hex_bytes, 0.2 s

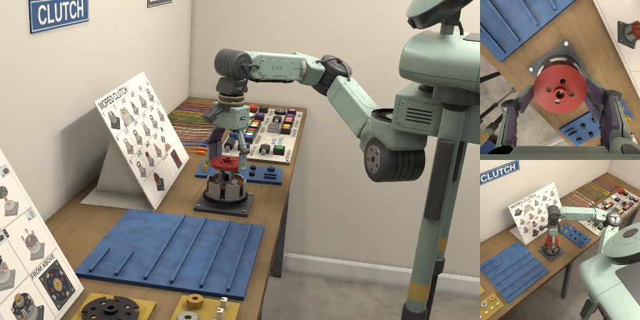R -1 487 1421, 0 100 0, -72 0 69, 87. Base. Camera 1426, 2 32 95, 100 -6 0

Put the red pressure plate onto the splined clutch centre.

80080289280080080050E800800800
